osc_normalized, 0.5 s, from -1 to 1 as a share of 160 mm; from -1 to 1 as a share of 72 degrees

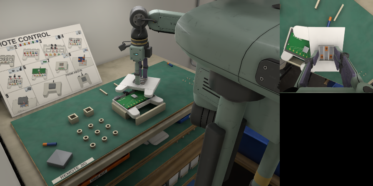R 621 -5 107, 0 -1 -100, 62 -78 0, 45. Base. Camera -83 432 551, 72 -44 -53, -53 -85 -1

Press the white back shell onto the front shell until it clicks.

[-0.223, 0.266, -0.006, 0.002, 0.004, 0.604, 0.35, 0.000, 0.000, 0.000]
